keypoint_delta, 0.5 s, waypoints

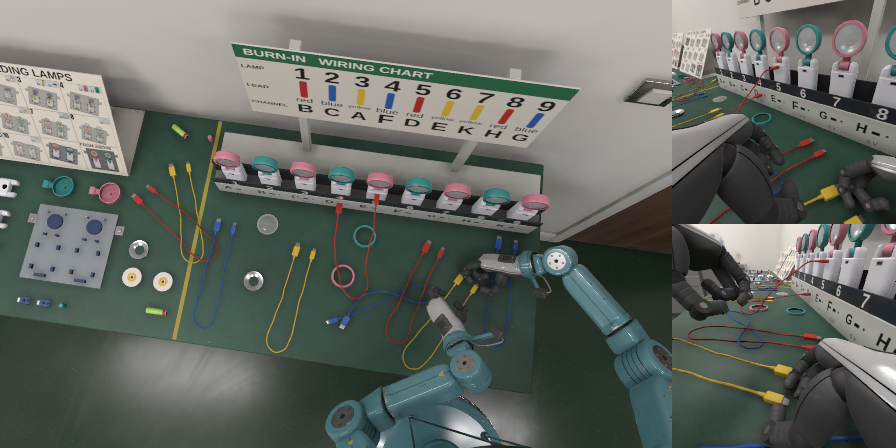R 361 1357 175, -38 78 -50, -80 -2 60, 11, tips 18 28 106, 17 66 107, 6 43 74. L 280 1275 140, 37 80 48, 79 0 -62, 12, tips 17 -28 106, 17 -66 108, 7 -44 74. Base. Camera 1357, 1 97 24, 100 -1 0

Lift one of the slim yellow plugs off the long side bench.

R497508496497500502508500493t500504500i501492501m500500500 L499500501504501496497501502t500500500i500500500m500500500
